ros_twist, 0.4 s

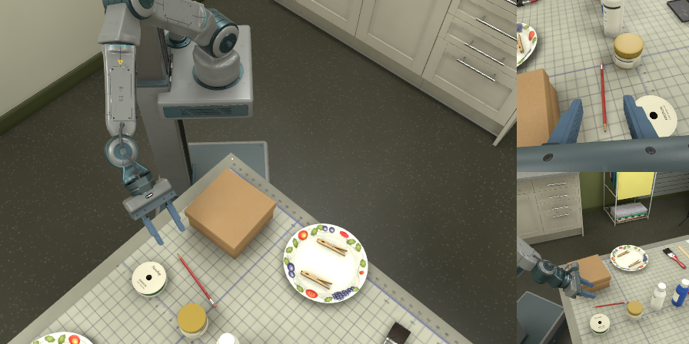R -43 -632 133, 44 -63 -65, -81 -58 1, 48. Camera 141 -1155 1223, 3 53 -85, 100 -4 1

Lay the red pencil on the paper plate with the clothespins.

twist: {linear: {x: 0.050, y: -0.068, z: -0.105}, angular: {x: 0.01, y: 0.00, z: 0.00}}
gripper: {position: 0.037}
